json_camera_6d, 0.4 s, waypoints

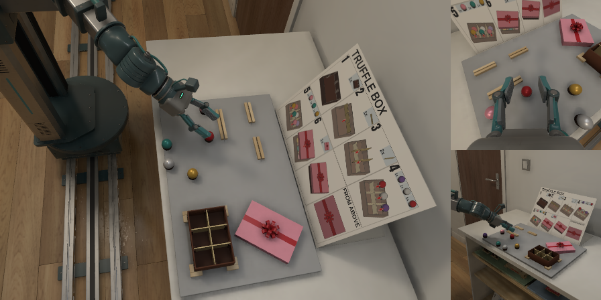R -44 -67 884, 72 55 44, -34 82 -47, 48. Camera 837, 9 -47 -88
{"arm": {"position": [-0.044, -0.067, 0.884], "rotation": [0.612, -0.189, -0.768, -0.337, 0.816, -0.470], "gripper": 0.048}}

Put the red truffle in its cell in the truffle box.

{"arm": {"position": [-0.045, -0.056, 0.906], "rotation": [0.612, -0.189, -0.768, -0.337, 0.816, -0.469], "gripper": 0.039}}
